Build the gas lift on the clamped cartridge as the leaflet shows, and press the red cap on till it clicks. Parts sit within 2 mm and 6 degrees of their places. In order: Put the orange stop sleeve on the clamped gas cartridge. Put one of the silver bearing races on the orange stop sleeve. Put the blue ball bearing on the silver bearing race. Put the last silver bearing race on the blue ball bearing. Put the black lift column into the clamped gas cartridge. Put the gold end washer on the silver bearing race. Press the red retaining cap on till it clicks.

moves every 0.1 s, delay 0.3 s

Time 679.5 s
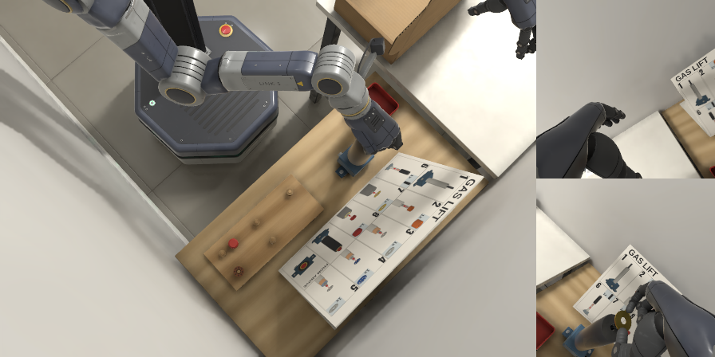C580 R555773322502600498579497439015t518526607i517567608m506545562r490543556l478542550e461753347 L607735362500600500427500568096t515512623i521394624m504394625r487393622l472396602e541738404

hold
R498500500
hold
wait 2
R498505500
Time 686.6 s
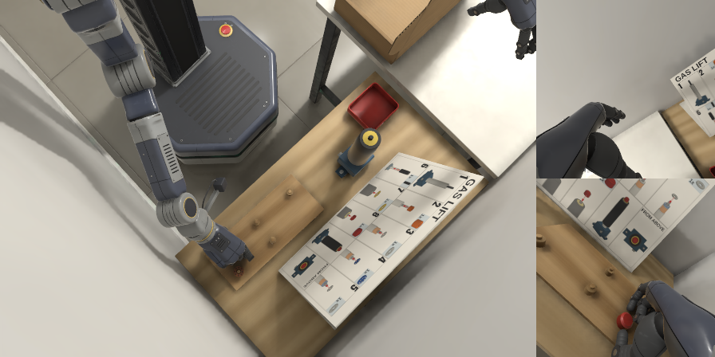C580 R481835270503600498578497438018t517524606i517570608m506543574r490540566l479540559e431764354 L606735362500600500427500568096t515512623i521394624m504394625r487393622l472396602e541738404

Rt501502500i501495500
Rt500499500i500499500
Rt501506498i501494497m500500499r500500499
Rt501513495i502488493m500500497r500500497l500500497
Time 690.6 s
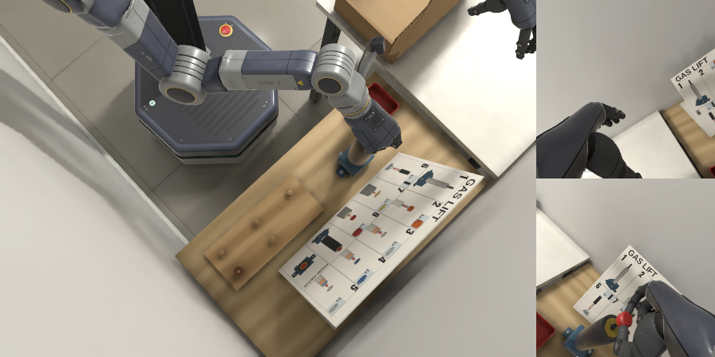C580 R555772322503600498579497439009t518530607i518563608m506545562r490542556l478542551e461753348 L607735362500600500427500568096t515512623i521394624m504394625r487393622l472396602e541738404

R498500499
hold
hold
R498499500
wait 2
R498506501e499500496
R498511501500500501500
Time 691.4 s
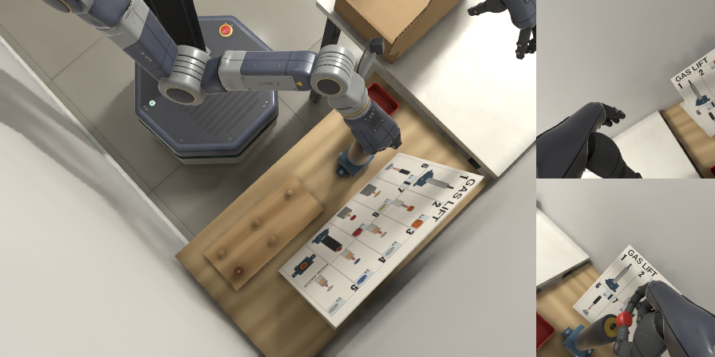C580 R555772322503600498579497439009t518530607i518563608m506545562r490542556l478542551e461754348 L607735362500600500427500568096t515512623i521394624m504394625r487393622l472396602e541738404

R498512500
R499510500
R498508500
R498506500
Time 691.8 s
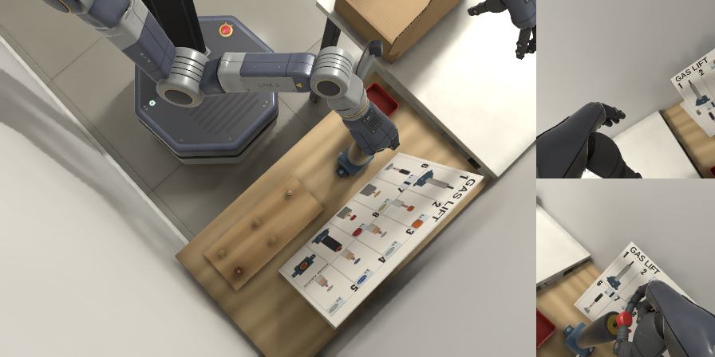C580 R555775322502600498579498439009t518530607i518563608m506545562r490542556l478542551e460754347 L607735362500600500427500568096t515512623i521394624m504394625r487393622l472396602e541738404

R499505500
R499504501
R499504501
R499504500
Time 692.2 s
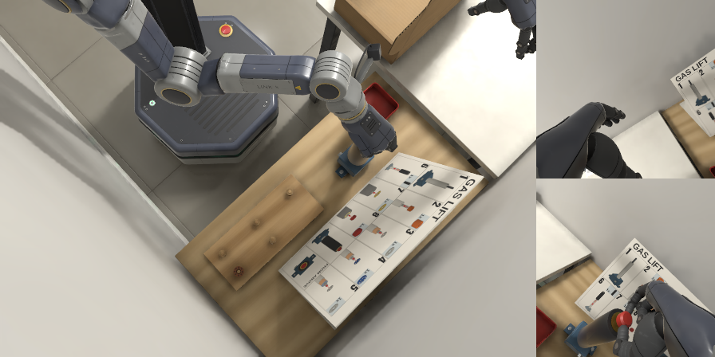C580 R555779322502600498579497439009t518530607i518563608m506545562r490542556l478542551e459755348 L607735362500600500427500568096t515512623i521394624m504394625r487393622l472396602e541738404

R499503500
R498504500
R498505500501500501500
hold
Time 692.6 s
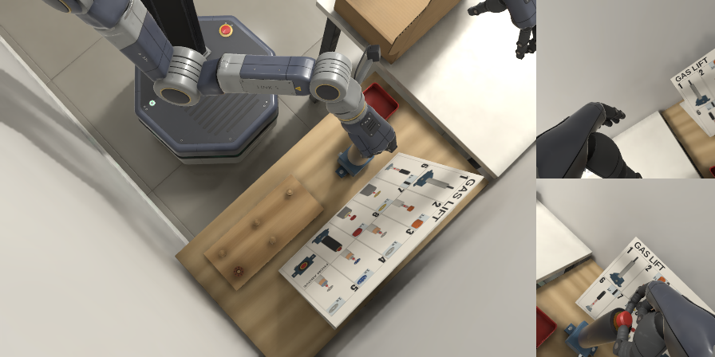C580 R555780322502600498579497439009t518530607i518563608m506545562r490542556l478542551e459755348 L606735362500600500427500568096t515512623i521394624m504394625r487393622l472396602e541738404

R498505500
hold
hold
R498506500
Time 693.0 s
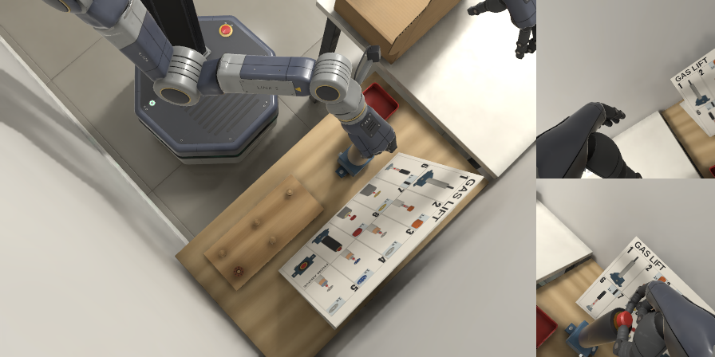C580 R555780322502600499579498439009t518530606i518563608m506545562r490542556l478542551e459755348 L606735362500600500427500568096t515512623i521394624m504394625r487393622l472396602e541738404

R498507500500500500500
hold
hold
hold
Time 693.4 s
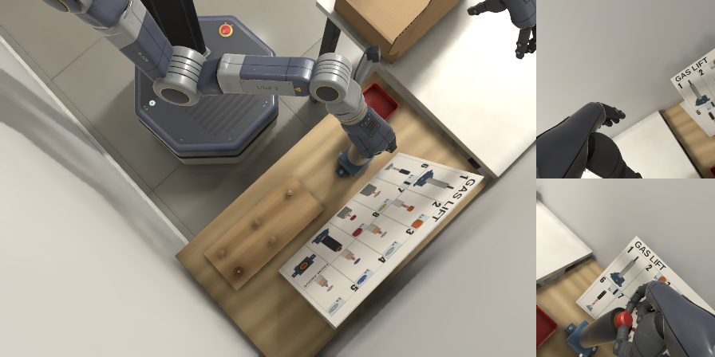C580 R555781322502600499579498439009t518530606i518563608m506545562r490542556l478542551e459755348 L606735362500600500427500568096t515512623i521394624m504394625r487393622l472396602e541738404

R499503500
R499499500
R499497500500500501500
R498496500
R498495500
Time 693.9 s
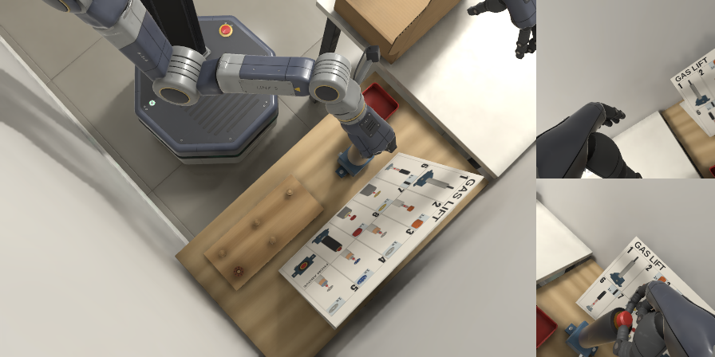C580 R555781322502600499579498439009t518530606i518563608m506545562r490542556l478542551e459755348 L606735362500600500427500568096t515512623i521394624m504394625r487393622l472396602e541738404

hold
hold
R499497500t500510495i501490495
R499498500t500500499i500499500
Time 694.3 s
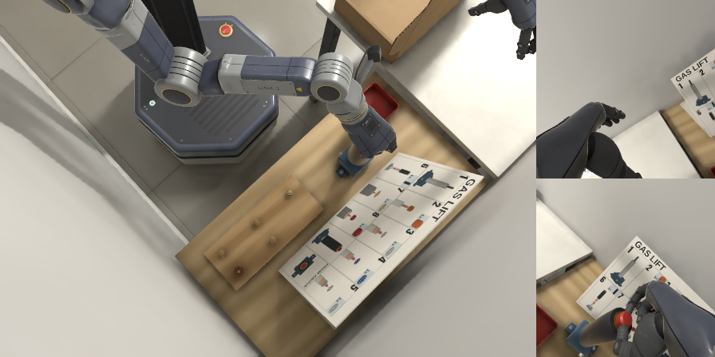C580 R555780322501600499579498439009t518530607i518563609m506545562r490542556l478542551e459755348 L607735362500600500427500568096t515512623i521394624m504394625r487393622l472396602e541738404

R498497500t500498500i500502500
R498495500t500497501i500503500
R498488500t500496500i500504499
R497481502t499493500i499508499m500499503r500499502l500499501
R490472506t497491499i498512499m500499506r500497503l501497503
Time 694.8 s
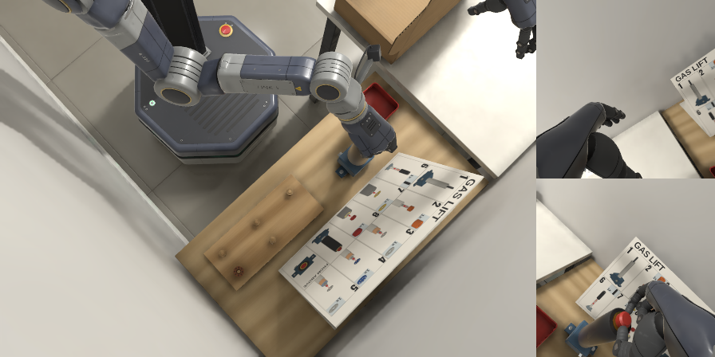C580 R555780322502600498579498439011t518528607i518564609m506545562r490542556l478542551e459755348 L607735362500600500427500568096t515512623i521394624m504394625r487393622l472396602e541738404

R481465510t498492500m500500507r500498506l500499504
R471465515501500501500t499495500m500500506r500499504l500499503
R465470518m500500506r500500503l500499506
R466478518501500502500r500500502
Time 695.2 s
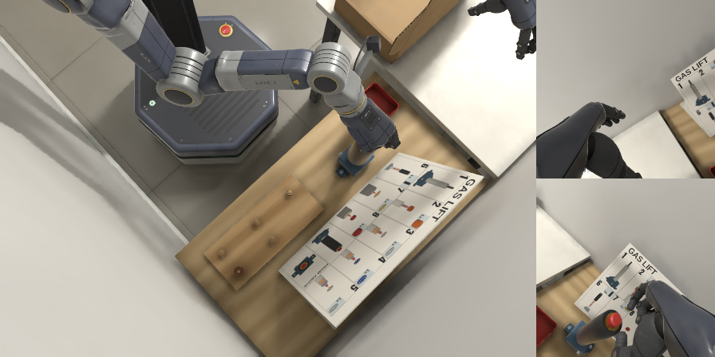C580 R552770324502600498579498439024t516520607i516574608m506544566r490540558l478540553e460754347 L607735362500600500427500568096t515512623i521394624m504394625r487393622l472396602e541738404

R470484516r500500502
R478490512m500500501r500500502
R487494508r500500502l501500501
R493498504r500500502
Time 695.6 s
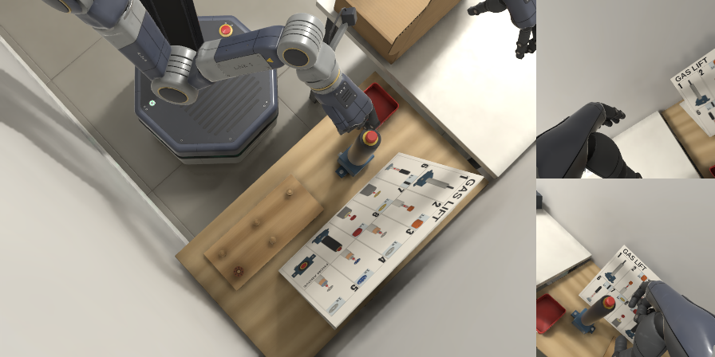C580 R539758331501600499579499438029t516516607i516578608m506544573r490540563l478539559e457756349 L606735362500600500427500568096t515512623i521394624m504394625r487393622l472396602e541738404

hold
Rr500500501
hold
hold
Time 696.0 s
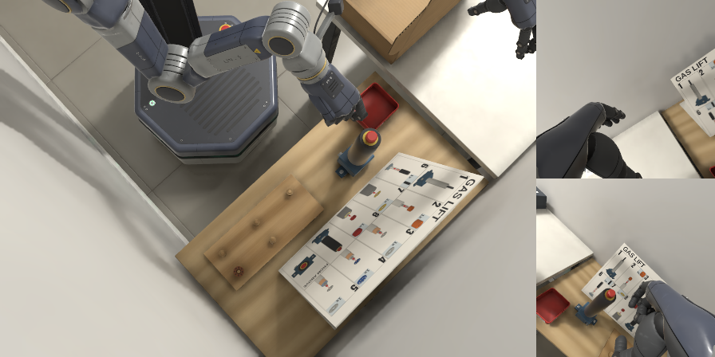C580 R534756333500600500579500439029t516516607i516578608m506544574r490540565l479539560e455757350 L607735362500600500427500568096t515512623i521394624m504394625r487393622l472396602e541738404

hold
hold
hold
hold
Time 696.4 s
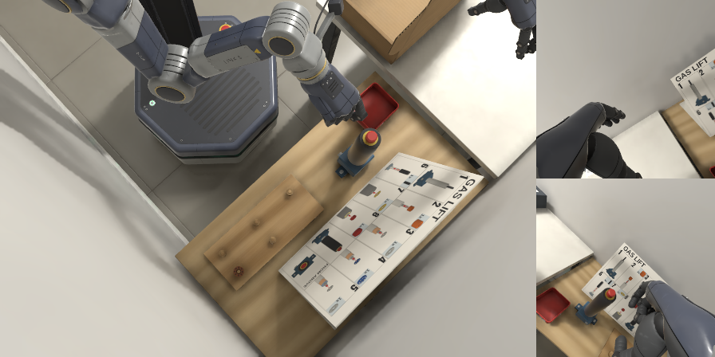C580 R534756333500600500579500439029t516516607i516578608m506544574r490540566l479539560e455757350 L607735362500600500427500568096t515512623i521394624m504394625r487393622l472396602e541738404

hold
hold
hold
hold
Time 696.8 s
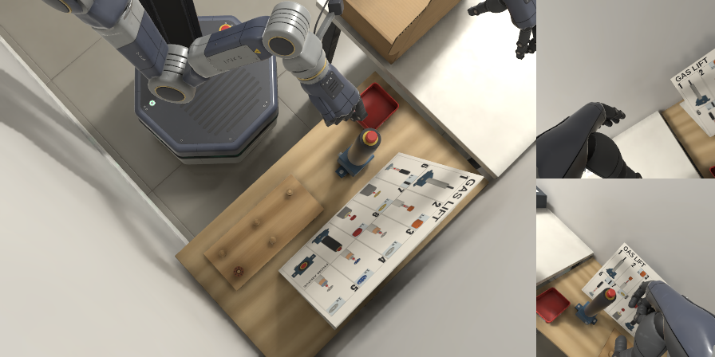C580 R534756333500600500579500439029t516516607i516578608m506544574r490540566l479539560e455757350 L607735362500600500427500568096t515512623i521394624m504394625r487393622l472396602e541738404

done
